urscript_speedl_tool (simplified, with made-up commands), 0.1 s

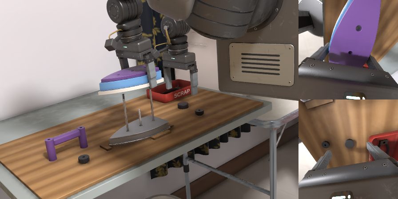R 68 375 1226, 0 100 0, -64 0 77, 110. L -57 287 1054, 8 99 7, -65 0 76, 103. Base. Camera 1237, -3 31 95, 99 10 0

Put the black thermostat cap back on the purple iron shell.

right: speedl(in_tool([-0.008, 0.002, 0.006, 0.00, 0.00, 0.00]), a=5)
right: rq_move(0)
left: speedl(in_tool([-0.007, 0.002, 0.002, 0.00, 0.00, 0.00]), a=5)
left: rq_move(39)
set_base([0.000, 0.000, 0.00])
